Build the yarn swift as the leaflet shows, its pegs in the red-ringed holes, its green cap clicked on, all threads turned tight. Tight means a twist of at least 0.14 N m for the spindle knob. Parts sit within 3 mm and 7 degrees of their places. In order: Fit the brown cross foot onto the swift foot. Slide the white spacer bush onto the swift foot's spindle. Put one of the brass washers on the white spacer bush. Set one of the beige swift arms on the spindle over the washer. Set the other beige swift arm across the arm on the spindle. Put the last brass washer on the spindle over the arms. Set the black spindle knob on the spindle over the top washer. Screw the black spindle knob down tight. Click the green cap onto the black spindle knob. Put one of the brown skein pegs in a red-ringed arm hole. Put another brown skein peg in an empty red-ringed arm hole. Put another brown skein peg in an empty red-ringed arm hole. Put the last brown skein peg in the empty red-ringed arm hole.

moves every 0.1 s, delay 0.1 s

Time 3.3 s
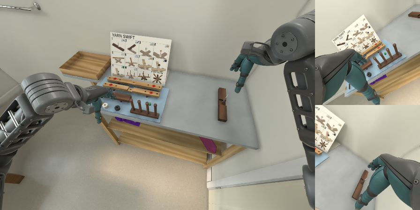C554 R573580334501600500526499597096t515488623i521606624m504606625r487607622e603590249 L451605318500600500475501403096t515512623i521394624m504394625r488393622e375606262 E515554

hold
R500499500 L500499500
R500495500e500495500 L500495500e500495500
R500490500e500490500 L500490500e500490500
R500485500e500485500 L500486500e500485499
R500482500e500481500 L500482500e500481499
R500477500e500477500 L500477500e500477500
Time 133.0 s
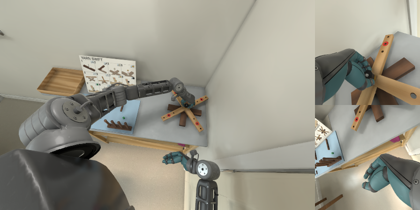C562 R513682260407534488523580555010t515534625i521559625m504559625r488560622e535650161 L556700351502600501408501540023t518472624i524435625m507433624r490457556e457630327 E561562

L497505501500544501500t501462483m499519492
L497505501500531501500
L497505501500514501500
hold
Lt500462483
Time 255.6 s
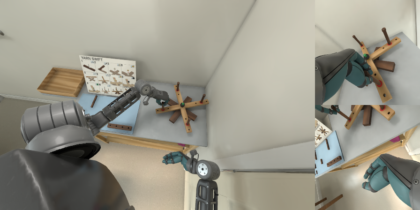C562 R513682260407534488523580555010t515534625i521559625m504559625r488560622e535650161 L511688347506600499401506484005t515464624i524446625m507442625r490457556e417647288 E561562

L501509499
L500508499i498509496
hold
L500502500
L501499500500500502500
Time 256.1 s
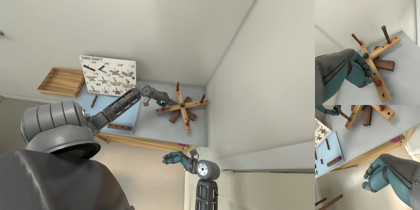C562 R513682260407534488523580555010t515534625i521559625m504559625r488560622e535650161 L512690347506600499401506484005t515464624i524446625m507442625r490457556e418648287 E561562

L502494500499500504500
L504492501499500505500
L504492501499500504500
L503495501
L501498500500500501500
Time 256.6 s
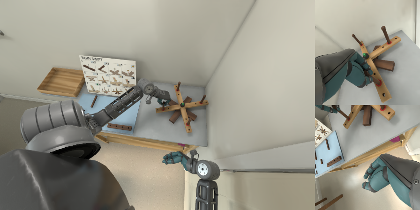C562 R513682260407534488523580555010t515534625i521559625m504559625r488560622e535650161 L513687348500600498401499484005t515464624i524446625m507442625r490457556e420648291 E561562

hold
hold
L499500499t503479492i498508497m498512494
L498500498
L498500498
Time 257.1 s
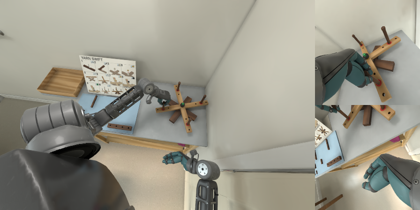C562 R513682260407534488523580555010t515534625i521559625m504559625r488560622e535650161 L513687347499600498401499484005t515464624i524446625m506442625r490457556e420648291 E561562

hold
hold
Lt501485495i498506498m500510496
Lt500495498i499502499m500503498
Lt500501500i500499500m500499500
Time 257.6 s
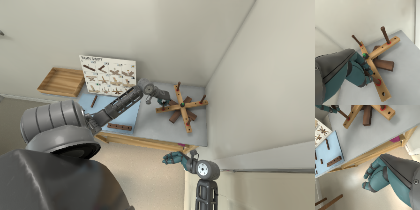C562 R513682260407534488523580555010t515534625i521559625m504559625r488560622e535650161 L513687347499600498401499484005t516463624i524446625m504441625r490457556e419647291 E561562

Lt500503500i500497500m500497500
Lt500505500i500495500m500495500
Lt500518500i501483500m501483500r500502504
Li500479500m501482500r500501505
Lm501489500r500501505
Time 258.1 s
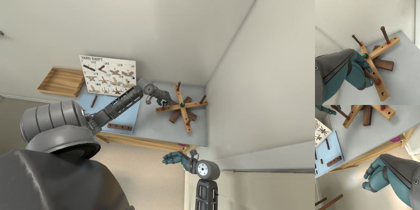C562 R513682260407534488523580555010t515534625i521559625m504559625r488560622e535650161 L513687347499600498401499484036t515479624i525430625m505425625r490459559e419647291 E561562

Li499493500m501498500r500501506
Lr500501505
L500498500t500501501
L500489500
L499477500r500500501
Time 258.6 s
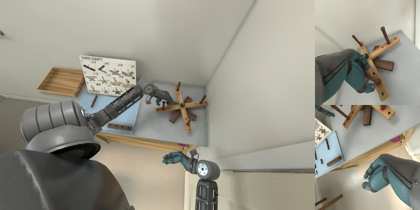C562 R513682260407534488523580555010t515534625i521559625m504559625r488560622e535650161 L513686347499600498401499484045t515483624i524423625m506423625r490459565e419647291 E561562

L497465496
L494460489
L487466476e487498489
L481476465500500499500e480498476
L478485459e475496468
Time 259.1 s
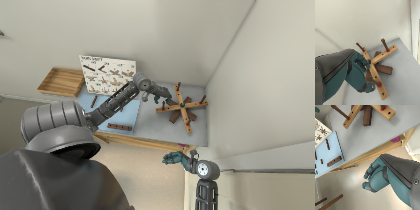C562 R513682260407534488523580555010t515534625i521559625m504559625r488560622e535650161 L507668338500600499401500484045t515483625i524423625m506423625r490459566e413646288 E561562

L478489460501500500500e475494467
L482492468e479493471
L487495477
L494498489
L498500497
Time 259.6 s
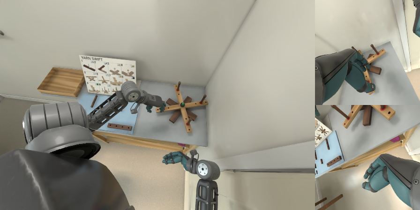C562 R513682260407534488522580555010t515534625i521559625m504559625r488560622e535650161 L499664323500600500401500484045t515483625i524423625m506423625r490459566e404643275 E561562

hold
L500500500
hold
hold
hold
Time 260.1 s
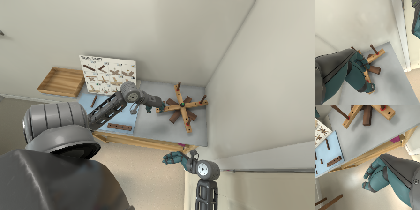C562 R513682260407534488523580555010t515534625i521559625m504559625r488560622e535650161 L499664323500600500401500484045t515483625i524423625m506423625r490459566e404643275 E561562

hold
hold
hold
hold
hold
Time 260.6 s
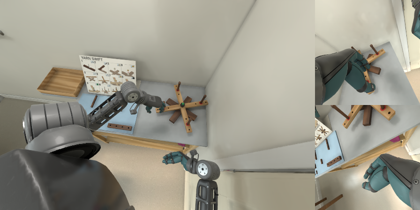C562 R513682260407534488523580555010t515534625i521559625m504559625r488560622e535650161 L499665323500600500401500484045t515483625i524423625m506423625r490459566e404643275 E561562

done
